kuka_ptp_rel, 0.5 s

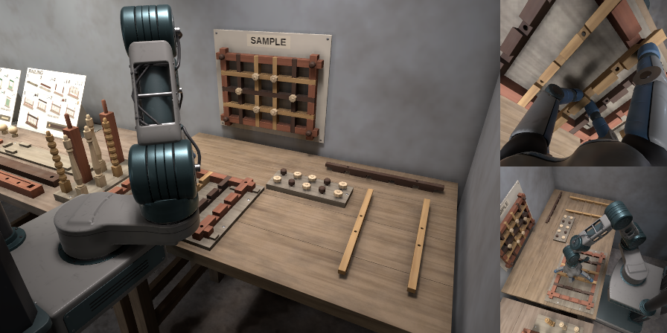R joints 60 -104 24 111 -6 43 -48, 393 138 868, -3 8 -100, -12 99 8, 9, tips 0 -14 157, 115 0 145, 0 14 157, -117 0 144. Torso joints 571. Base. Camera -240 -612 1410, 71 51 -48, 56 -82 -3

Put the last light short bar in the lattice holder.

PTP_REL {A1 1.73, A2 0.29, A3 0.57, A4 1.36, A5 -2.24, A6 -3.61, A7 -0.83}
GRIP(0.0)
